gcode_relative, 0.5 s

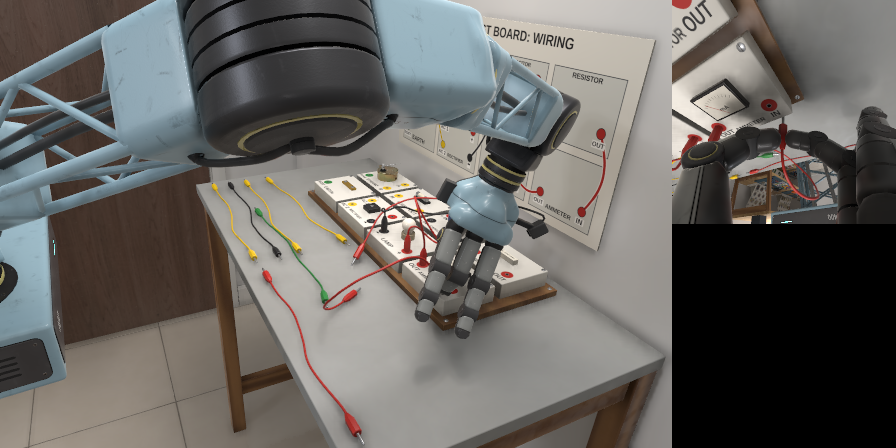R 686 -145 69, -35 16 -92, -55 -83 7, 4, tips 0 -16 158, 30 103 174, 0 11 161, -30 105 172. Camera 241 -652 503, 42 79 -46, 89 -46 0

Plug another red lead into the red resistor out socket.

G91 G1 X6.0 Y-3.8 Z11.6 A-0.3 B-0.6 C0.0 S0.0
